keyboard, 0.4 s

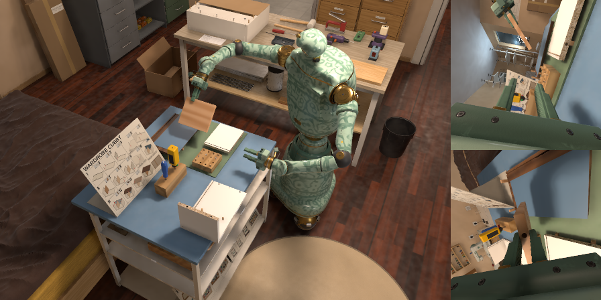R -178 1337 1818, -34 70 -63, 31 71 63, 15. L 108 1441 1493, -87 -3 49, -5 100 -2, 34. Base. Camera 1562, 0 69 72, 100 0 0

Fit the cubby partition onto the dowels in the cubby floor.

R> d65 f3 s78 i19 l9 x15
